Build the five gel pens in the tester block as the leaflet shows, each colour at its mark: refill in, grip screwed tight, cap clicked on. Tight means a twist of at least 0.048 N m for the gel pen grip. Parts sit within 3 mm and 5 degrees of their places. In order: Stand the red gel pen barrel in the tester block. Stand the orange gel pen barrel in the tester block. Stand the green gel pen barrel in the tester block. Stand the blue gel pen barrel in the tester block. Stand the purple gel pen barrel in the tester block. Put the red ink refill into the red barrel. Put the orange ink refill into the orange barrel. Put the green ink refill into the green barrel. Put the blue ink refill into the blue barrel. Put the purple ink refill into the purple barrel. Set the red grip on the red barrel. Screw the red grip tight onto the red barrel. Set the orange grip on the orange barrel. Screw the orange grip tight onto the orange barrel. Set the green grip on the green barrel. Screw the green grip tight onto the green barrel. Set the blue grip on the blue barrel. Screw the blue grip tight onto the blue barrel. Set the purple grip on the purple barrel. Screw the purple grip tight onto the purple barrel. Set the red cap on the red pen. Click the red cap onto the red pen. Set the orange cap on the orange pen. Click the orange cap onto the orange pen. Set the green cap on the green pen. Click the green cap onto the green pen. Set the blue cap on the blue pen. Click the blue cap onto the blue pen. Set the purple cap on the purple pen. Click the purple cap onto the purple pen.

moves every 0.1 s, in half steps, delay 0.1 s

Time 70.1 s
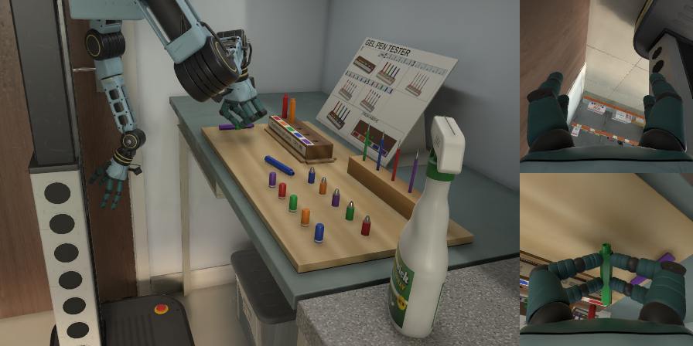C523 R498589534524596513439504579006t519489608i519511608m481511608r481489608e476540450 L378670586449586492555525420112t519566631i519434631m481434631r481566631e387549598

R539464492569612478500
R540464494577606484500
R541466492585602490500
R542466489594596496500
R542468489598590501500t500502499i500496498m500497498r500504498
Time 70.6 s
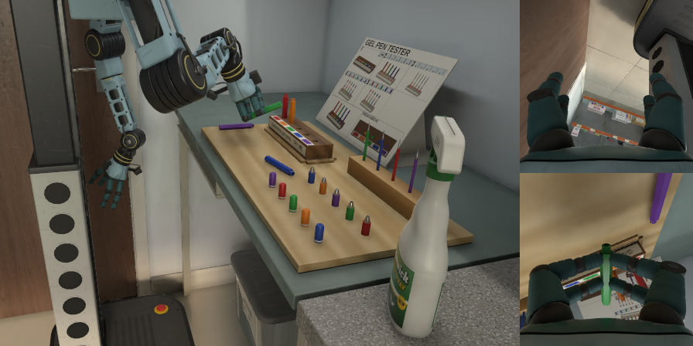C523 R506582534548583529502466594006t519489608i519511608m481511608r481489608e464543444 L378670586449586492555525420112t519566631i519434631m481434631r481566631e387549598

R543468491603582507500t500503499m500496498
R543470491608576513500t500503498i500495497m500495497r500505497
R544472490614566518500t500504498
R544474490616558524500t500504497i500494496m500494496r500506496
R546476488619548530500i500493496
